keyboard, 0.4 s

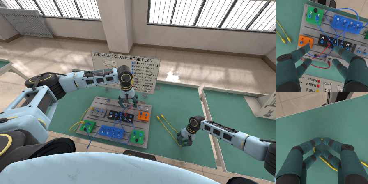R 319 755 101, -18 91 -38, -90 0 44, 3, tips 19 -9 131, 19 10 131, -19 10 131, -19 -10 131. L -60 520 289, 1 98 -17, -100 0 -7, 52, tips 18 34 131, 19 -34 131, -19 -34 131, -19 34 131. Base. Camera 767, 0 81 59, 100 0 0

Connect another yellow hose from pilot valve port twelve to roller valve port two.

R> a2 r25 w2 i1 q1 z12 thumb 0 -8 0 index 0 8 0 middle 0 8 -1 ring 0 -7 -1 L> d13 r11 w4 k1 q8 x27 thumb 0 -16 0 index 0 15 0 middle 0 15 0 ring 0 -14 0
